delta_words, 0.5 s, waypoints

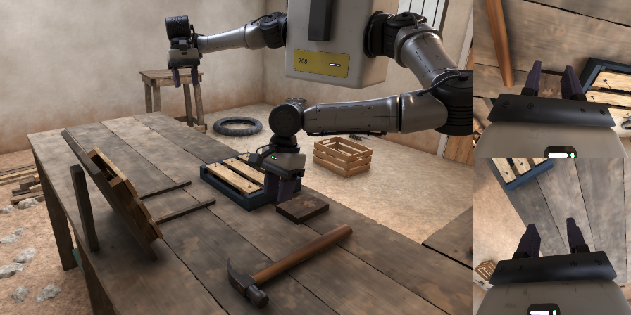R -164 217 1122, 13 94 -31, -92 0 -39, 48. L 95 393 705, -10 99 -12, -60 4 80, 36. Base. Camera 493, 0 40 92, 100 1 0

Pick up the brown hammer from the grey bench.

R right 0 L left 27 down 25 near 114 tipaway 4 tipright 3 B500500500
